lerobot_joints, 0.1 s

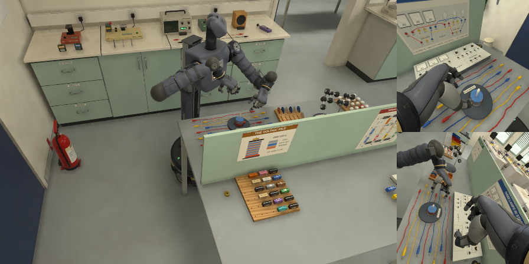R joints 133 76 -93 132 -67 76 -150, 358 -210 349, -6 9 -99, 84 54 0, 40, tips 15 9 116, 15 85 117, 7 43 74, -10 40 66, -22 39 60. L joints 43 16 -32 112 72 -92 25, 422 -24 179, -43 -33 -84, -64 77 2, 38, tips 15 -10 124, 15 -83 125, 6 -44 74, -10 -40 66, -22 -39 60. Torso joints 712. Base. Camera 1008 -1283 1238, -45 56 -70, 76 65 3
{"right_j1.pos": 133.0, "right_j2.pos": 76.2, "right_j3.pos": -92.6, "right_j4.pos": 131.6, "right_j5.pos": -67.4, "right_j6.pos": 76.0, "right_j7.pos": -149.5, "right_grip.pos": 42, "right_thumb_x.pos": 14.6, "right_thumb_y.pos": 9.1, "right_thumb_z.pos": 116.0, "right_index_x.pos": 15.2, "right_index_y.pos": 84.8, "right_index_z.pos": 117.0, "right_middle_x.pos": 6.6, "right_middle_y.pos": 43.5, "right_middle_z.pos": 74.5, "right_ring_x.pos": -10.0, "right_ring_y.pos": 40.0, "right_ring_z.pos": 66.3, "right_little_x.pos": -21.7, "right_little_y.pos": 38.9, "right_little_z.pos": 59.7, "left_j1.pos": 43.2, "left_j2.pos": 16.5, "left_j3.pos": -32.4, "left_j4.pos": 112.3, "left_j5.pos": 71.9, "left_j6.pos": -92.1, "left_j7.pos": 25.5, "left_grip.pos": 40, "left_thumb_x.pos": 15.1, "left_thumb_y.pos": -10.2, "left_thumb_z.pos": 124.3, "left_index_x.pos": 14.8, "left_index_y.pos": -83.1, "left_index_z.pos": 125.4, "left_middle_x.pos": 6.3, "left_middle_y.pos": -43.6, "left_middle_z.pos": 74.1, "left_ring_x.pos": -9.7, "left_ring_y.pos": -39.9, "left_ring_z.pos": 65.9, "left_little_x.pos": -21.7, "left_little_y.pos": -38.8, "left_little_z.pos": 59.8, "t1.pos": 711.7, "forward.pos": 0.0, "left.pos": 0.0, "turn_left.pos": 0.0}

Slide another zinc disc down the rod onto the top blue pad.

{"right_j1.pos": 133.0, "right_j2.pos": 76.3, "right_j3.pos": -92.6, "right_j4.pos": 131.5, "right_j5.pos": -67.4, "right_j6.pos": 76.0, "right_j7.pos": -149.6, "right_grip.pos": 42, "right_thumb_x.pos": 14.7, "right_thumb_y.pos": 9.1, "right_thumb_z.pos": 116.0, "right_index_x.pos": 15.1, "right_index_y.pos": 85.5, "right_index_z.pos": 117.5, "right_middle_x.pos": 6.6, "right_middle_y.pos": 43.5, "right_middle_z.pos": 74.6, "right_ring_x.pos": -10.1, "right_ring_y.pos": 39.9, "right_ring_z.pos": 66.2, "right_little_x.pos": -21.3, "right_little_y.pos": 39.3, "right_little_z.pos": 59.3, "left_j1.pos": 48.8, "left_j2.pos": 19.6, "left_j3.pos": -32.8, "left_j4.pos": 109.3, "left_j5.pos": 70.1, "left_j6.pos": -94.5, "left_j7.pos": 20.2, "left_grip.pos": 40, "left_thumb_x.pos": 15.0, "left_thumb_y.pos": -10.3, "left_thumb_z.pos": 124.3, "left_index_x.pos": 14.8, "left_index_y.pos": -83.3, "left_index_z.pos": 125.4, "left_middle_x.pos": 6.3, "left_middle_y.pos": -43.7, "left_middle_z.pos": 73.6, "left_ring_x.pos": -9.7, "left_ring_y.pos": -40.0, "left_ring_z.pos": 66.1, "left_little_x.pos": -21.5, "left_little_y.pos": -38.7, "left_little_z.pos": 59.8, "t1.pos": 711.6, "forward.pos": 0.0, "left.pos": 0.0, "turn_left.pos": 0.0}
